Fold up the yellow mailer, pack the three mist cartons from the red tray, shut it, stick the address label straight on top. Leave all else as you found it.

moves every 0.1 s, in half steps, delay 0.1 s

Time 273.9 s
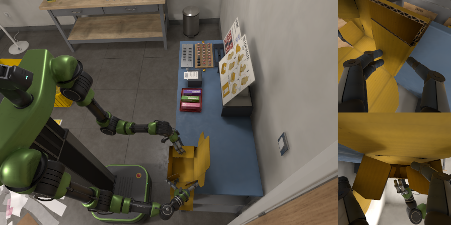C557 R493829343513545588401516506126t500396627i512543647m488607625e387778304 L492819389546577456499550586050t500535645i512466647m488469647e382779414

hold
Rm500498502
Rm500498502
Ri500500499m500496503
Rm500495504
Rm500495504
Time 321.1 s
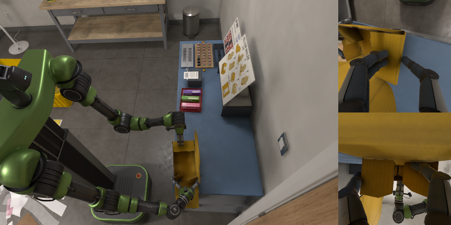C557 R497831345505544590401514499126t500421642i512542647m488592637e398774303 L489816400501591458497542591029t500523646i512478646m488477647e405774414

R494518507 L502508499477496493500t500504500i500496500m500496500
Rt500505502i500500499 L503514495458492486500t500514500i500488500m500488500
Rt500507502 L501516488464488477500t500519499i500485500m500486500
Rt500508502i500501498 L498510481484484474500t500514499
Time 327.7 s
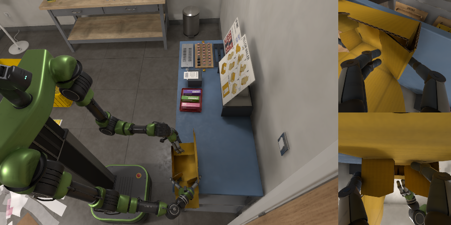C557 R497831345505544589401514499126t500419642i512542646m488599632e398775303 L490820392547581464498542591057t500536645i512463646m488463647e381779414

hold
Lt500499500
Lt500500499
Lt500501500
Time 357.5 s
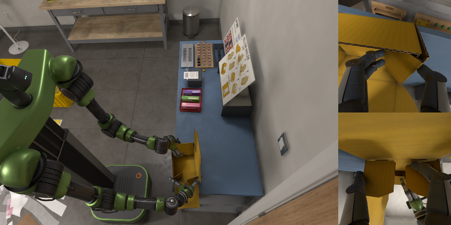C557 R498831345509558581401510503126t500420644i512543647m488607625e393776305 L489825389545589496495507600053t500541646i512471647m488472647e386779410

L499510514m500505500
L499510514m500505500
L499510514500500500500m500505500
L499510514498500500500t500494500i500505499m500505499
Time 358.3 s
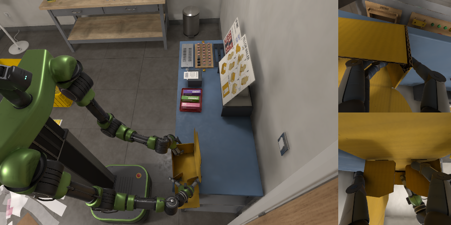C557 R498831345508558581401510503126t500421644i512543647m488607625e393776305 L489829393546589498495504600043t500536645i512473646m488479647e385779411

L500502510t500495500i500505500m500507499
Lt500494499i500505499m500508498
L499500504498500500500t500493499i500506499m500509498
Lt500493499i500506499m500510498
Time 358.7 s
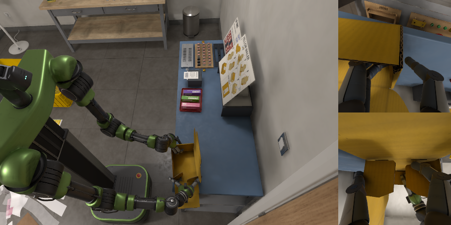C557 R498831345508558581401510503126t500421644i512543647m488607625e393776305 L489829395546589498495505600033t500530645i512478645m488483646e384779411

L500498502t500494499i500506500m500510498
Lt500493498i500506499m500510497
Lt500493499i500506499m500511497
Lt500493499i500506499m500510497
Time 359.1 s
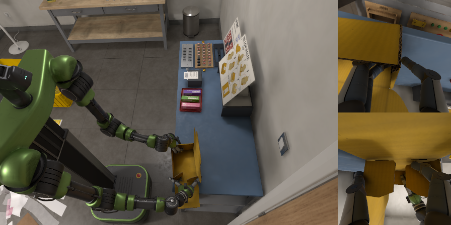C557 R498831345508558581401510503126t500421645i512543647m488607625e393776305 L489829395546589497496506600018t500522643i512485645m488489646e384779411

Lt500494499i500506499m500511497
Lt500494499i500506499m500513496
Lt500494498i500507498m500514495
Lt500493498i500507498m500515494
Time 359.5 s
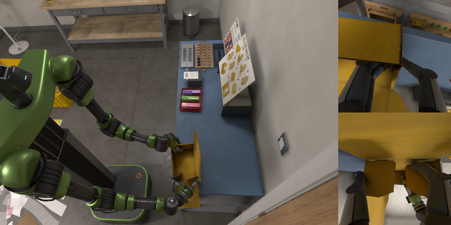C557 R498831345508558581401510503126t500421645i512543647m488607625e393776305 L489829395546589497496506600006t500515642i512491644m488492646e384779411

L499502504t500492498i500508498m500516494
L499504504t500491497i500508497m500517493
L499506504t500490496i500509497m500518493
Lt500489495i500509496m500518492
Lt500488495i500510496m500519491
hold
Lt500487494i500511495m500520490
hold
Lt500485493i500512494m500521489
L501506504501498502500
L501506504510498502500t500484492i500513494m500522488
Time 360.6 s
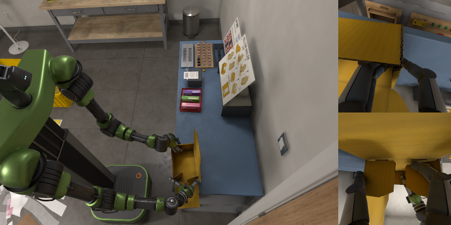C557 R498831345508558581401510503126t500421645i512543647m488607625e393776305 L489829395546589497496506600004t500514642i512493644m488494647e384779411

L500506502520498503500
L500506502526498502500t500483492i500514494m500523488
L500506500528500503500
L500506502526500502500t500481491i500515493m500524488
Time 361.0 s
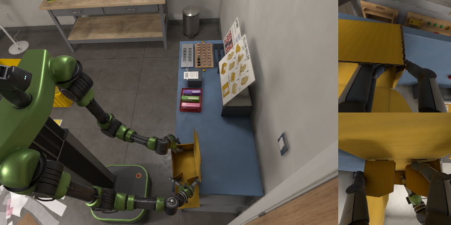C557 R498831345508558581401511503126t500421645i512543647m488607625e393776305 L489829395545589504495498600003t500514642i512493644m488494647e386779410

L500506502522500501500
L500506502516500502500
hold
hold
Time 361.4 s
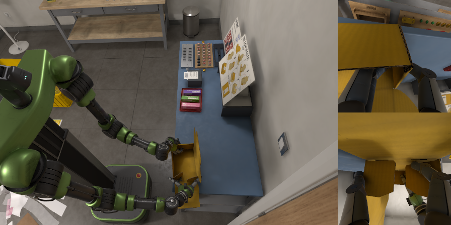C557 R498831345508558581401511503126t500421645i512543647m488607625e393776305 L489829394545588516496485599004t500515643i512493644m488495646e388778408

L501506506
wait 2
Lt500485493i500511495m500518491
L501508506t500489495i500508497m500515493
L501510506t500491496i500506498m500513494
L501512506t500493497i500504499m500511495
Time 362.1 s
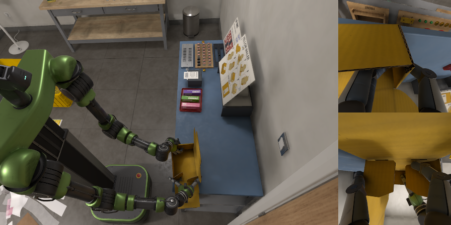C557 R498831345508558581401511503126t500421645i512543647m488607625e393776305 L489829394545588517496483599004t500515643i512493644m488495646e388778407

L501514506t500494498i500503499m500510496
L501516506t500495499i500502500m500509497
Lm500508497
L501516506
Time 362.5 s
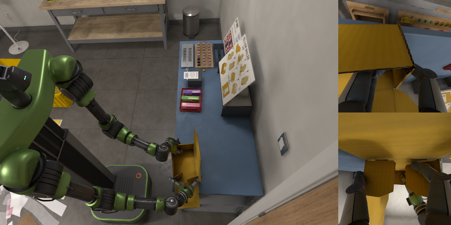C557 R498831345509558581401511503126t500421644i512543647m488607625e393776305 L489830394545588517496483598005t500516643i512493644m488495646e388778407

Lt500496498i500502499m500507497
L499510506
hold
Lt500496499
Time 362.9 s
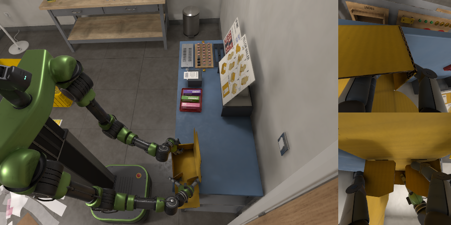C557 R498831345508558581401511503126t500421644i512543647m488607625e393776305 L489830394545588517496483598006t500516643i512492645m488495646e388778407

Lm500507498
Li500502500
Lt500498500i500501500m500504499
L499506506t500500499i500501500m500501500
L499504506t500502500i500499500m500499500
L499500506t500503500i500497500m500498500
Lt500504500i500496499m500497499
L499498504500498500500t500506501i500491500m500491499
L500488502496498499500i500489501m500485499
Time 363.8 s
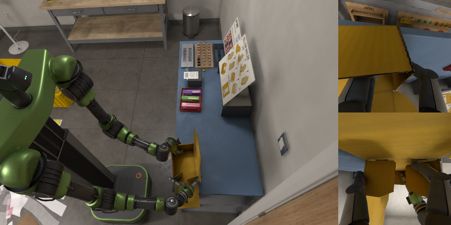C557 R498831345508558581401511503126t500421645i512543647m488607625e393776305 L489830395545588517496483598013t500519643i512488645m488490647e388778407

L500470502488500499500t500502502m500485499
L500454502480500499500i500494501m500491499
L499442504478500499500m500499500
L499438506478500499500
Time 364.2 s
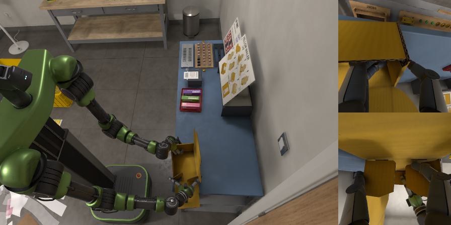C557 R498831345508558581401511503126t500421645i512543647m488607625e393776305 L489827395545589513495488599030t500523645i512476646m488476646e387778409

L497434503478500499500i500501500
L497440505479500503500i500502500
L498450508477500509500
L500468510473502518500i500502500
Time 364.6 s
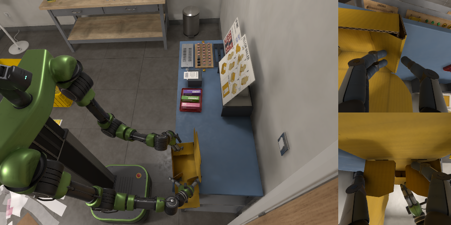C557 R498831345508558581401511503126t500421645i512543647m488607625e393776305 L488816395545589501495502600029t500523645i512475647m488477646e386779410

L503486515469506528500
L504498517465508535500
L504504519465510537500i500501500
L504508519464510539500
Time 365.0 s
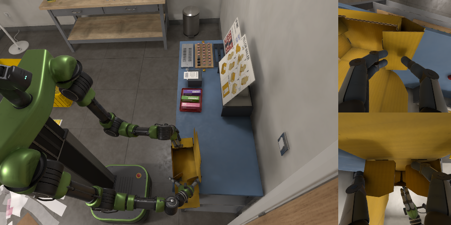C557 R498831345508558581401511503126t500421645i512543647m488607625e393776305 L488812397533593485496518598029t500523645i512477647m488477646e390778411

L502508519466510539500
L502510517469510534500
L503514513475508527500
L502516509484506517500
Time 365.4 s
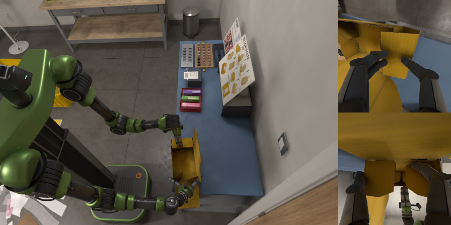C557 R498831345508558581401511503126t500421645i512543647m488607625e393776305 L488814400510593464495536593028t500523645i512478647m488477646e400775413

Lt500501500
L498510500t500503501
hold
Lt500505502
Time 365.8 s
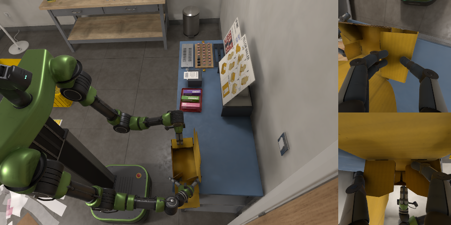C557 R498831345508558581401511503126t500421645i512543647m488607625e393776305 L488815401503591458495542590025t500520644i512478647m488477646e404774414

Lt500506502
hold
Lt500506502
Lt500506502
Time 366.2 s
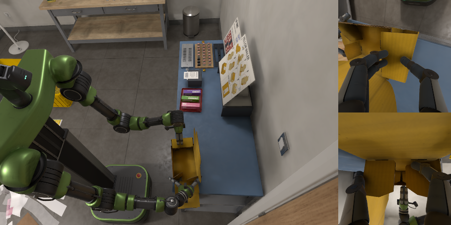C557 R498831345508558581401511503126t500421645i512543647m488607625e393776305 L488815401503591458495542591027t500521644i512478647m488477646e404774414

hold
Lt500506502
Lt500505502
Lt500504502
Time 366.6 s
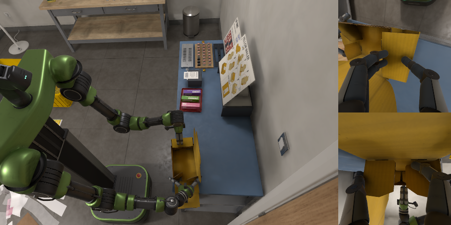C557 R498831345508558581401511503126t500421645i512543647m488607625e393776305 L488815401503591458495542591029t500524645i512478647m488477646e404774414

hold
hold
Lt500502501
L499508498496498499500t500507501i500494500m500495500
L497506505481492493500t500518500i500486500m500486500
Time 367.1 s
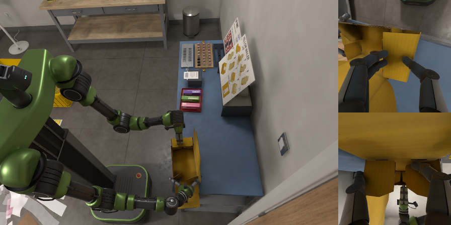C557 R498831345508558581401511503126t500421645i512543647m488607625e393776305 L488815401503591458495542591031t500525646i512478647m488477646e404774414

L494504515464484487500t500521499i500486500m500486500
L492500523453480481500t500518499i500490500
L494494527449476480500t500510499
L494492527448476477500t500504499
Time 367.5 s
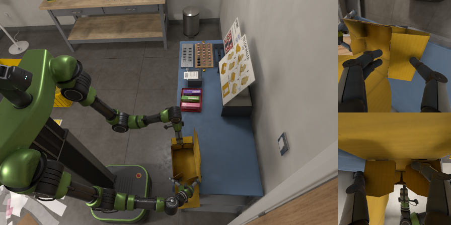C557 R498831345508558581401511503126t500421645i512543647m488607625e393776305 L488815402511583445492556583063t500544646i512465647m488465646e399776417

L494492527448476477500t500500499
L494492525448478477500t500496500
L494492525447478479500t500495500
L494492525447478479500t500494501
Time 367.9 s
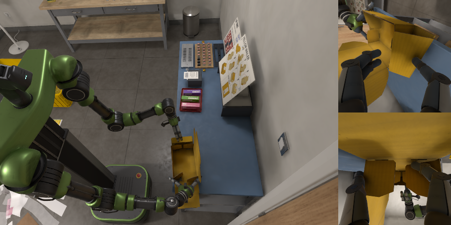C557 R498831345508558581401511503126t500421645i512543647m488607625e393776305 L487813407529561426491579561067t500547645i512463647m488463646e390778420

L494496525449478480500t500495500
L495504521453478481500t500496500
L496516518461482482500t500497500
L497542512474488490500
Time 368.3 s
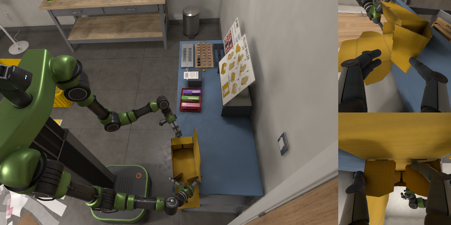C557 R498831345508558581401511503126t500421645i512543647m488607625e393776305 L487811410544533417495594535061t500540645i512463647m488463646e383779421

L500562502
L500566484
L501554463502500500500t500504501
Ri500499500m500495505 L501532451512500501500t500507501
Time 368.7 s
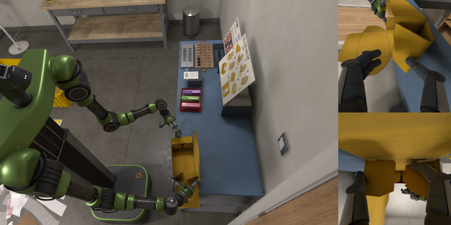C557 R498831345508558581401511503126t500421645i512543647m488607625e393776305 L487819412550521416498597523053t500533644i512463647m488463646e381779421

Ri500499499m500494505 L503510451526500502500t500505501
L502494457538500503500t500505501
Rt500503502m500496503 L501486459549500503500
R491518502i500499501m500495504 L501486461553500502500
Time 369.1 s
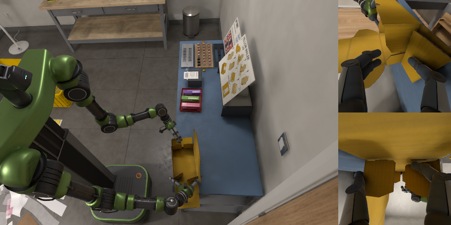C557 R498831346509558581401511503126t500420644i512543646m488603628e393776305 L487822405550531419497594535059t500539646i512463647m488463646e378780419

Ri500498502m500495504 L503486462555500503500t500501500
L503488462555500503500
L503492462555500503500t500500499
L503496462555500503500t500499499
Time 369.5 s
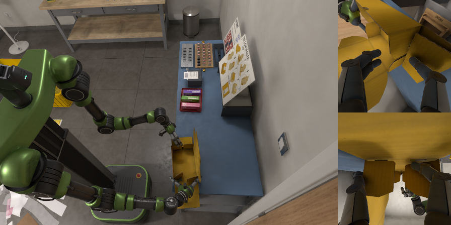C557 R497831346509558581401511503126t500419644i512542646m488601630e392776305 L487821398549556433496579562061t500541646i512463647m488463646e375780417

L503498460555500503500
L504500458555500503500t500499500
L503502460551500502500t500499500
L503502472535500500500
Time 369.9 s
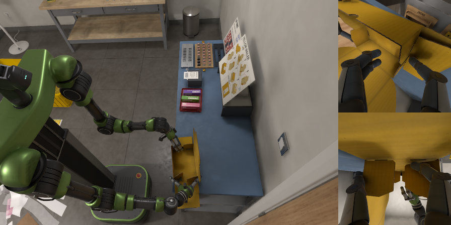C557 R497831346509558581401511503126t500420644i512542646m488600630e392776305 L488821392548575454495555583060t500540645i512463647m488463646e378780415

L501502486518500500500t500499500
Lt500498500
hold
hold
